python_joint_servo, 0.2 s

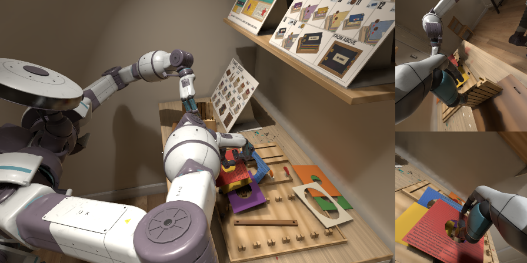R joints 142 37 -101 124 46 -83 91, 735 -23 135, 28 -5 -96, 96 3 28, 11, tips 24 37 133, 26 80 135, 9 56 78. L joints 112 76 -58 115 122 -73 -63, 622 294 187, 29 -11 -95, 13 99 -8, 38, tips 22 -29 153, 30 -87 155, 6 -87 154. Torso joints 283. Base. Camera 501 -715 746, 11 83 -54, 99 -16 -5
right.servo_j([2.472, 0.639, -1.762, 2.160, 0.795, -1.445, 1.580])
right.gripper.move(0.011)
right.move_thumb(0.024, 0.037, 0.133)
right.move_index(0.026, 0.080, 0.135)
right.move_middle(0.009, 0.056, 0.078)
left.servo_j([1.958, 1.318, -1.008, 2.004, 2.130, -1.272, -1.108])
left.gripper.move(0.038)
left.move_thumb(0.022, -0.029, 0.153)
left.move_index(0.030, -0.087, 0.155)
left.move_middle(0.006, -0.087, 0.154)
torso.move(0.283)
base.move(0.000, 0.000, 0.000)

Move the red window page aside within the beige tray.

right.servo_j([2.500, 0.603, -1.723, 2.067, 0.892, -1.349, 1.438])
right.gripper.move(0.000)
right.move_thumb(0.024, 0.042, 0.131)
right.move_index(0.027, 0.075, 0.133)
left.servo_j([1.961, 1.317, -1.006, 2.002, 2.131, -1.276, -1.107])
left.gripper.move(0.037)
torso.move(0.280)
